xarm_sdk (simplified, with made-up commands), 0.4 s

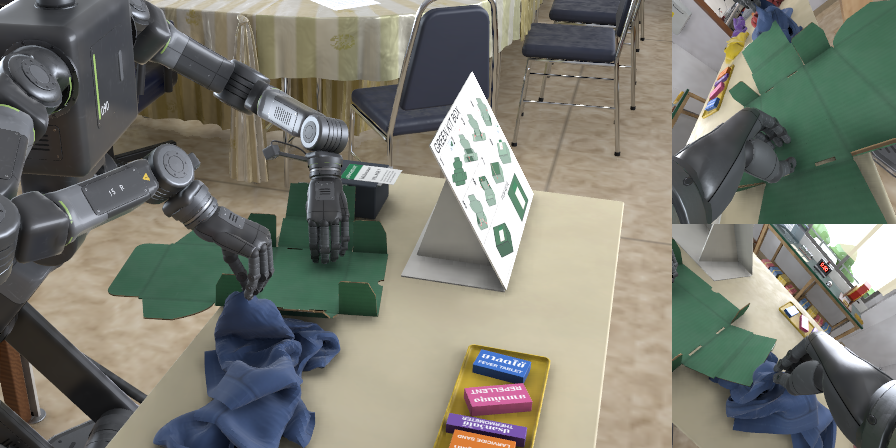R 353 -252 139, 7 0 -100, 100 7 7, 0, tips 18 40 125, 23 54 127, 3 48 125, -12 47 122, -28 49 109. L 411 81 17, 0 0 -100, -15 99 0, 24, tips 15 -28 124, 21 -65 125, 4 -68 125, -12 -68 122, -28 -69 110. Base. Camera 625 -1454 869, -10 88 -46, 99 12 0
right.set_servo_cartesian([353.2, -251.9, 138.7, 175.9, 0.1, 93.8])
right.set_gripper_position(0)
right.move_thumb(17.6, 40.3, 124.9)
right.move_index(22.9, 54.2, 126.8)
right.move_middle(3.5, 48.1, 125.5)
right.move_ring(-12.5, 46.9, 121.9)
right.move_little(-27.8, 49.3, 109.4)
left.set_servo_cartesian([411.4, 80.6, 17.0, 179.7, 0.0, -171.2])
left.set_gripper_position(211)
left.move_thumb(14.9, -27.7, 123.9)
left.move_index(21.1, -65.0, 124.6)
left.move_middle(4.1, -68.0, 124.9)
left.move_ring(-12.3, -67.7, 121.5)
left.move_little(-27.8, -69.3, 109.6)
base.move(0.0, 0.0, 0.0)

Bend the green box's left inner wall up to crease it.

right.set_servo_cartesian([349.6, -255.1, 130.9, 176.0, 0.1, 93.8])
right.move_thumb(21.6, 82.3, 99.4)
right.move_index(17.7, 25.1, 112.4)
right.move_middle(4.9, 36.6, 118.8)
right.move_ring(-12.5, 47.6, 121.8)
left.set_servo_cartesian([414.7, 63.4, 46.4, 179.2, -0.2, -172.1])
left.set_gripper_position(156)
left.move_thumb(14.4, -31.7, 123.6)
left.move_index(21.0, -65.4, 125.7)
left.move_middle(4.1, -67.7, 125.0)
left.move_ring(-12.1, -68.1, 121.9)
left.move_little(-27.8, -69.9, 109.6)
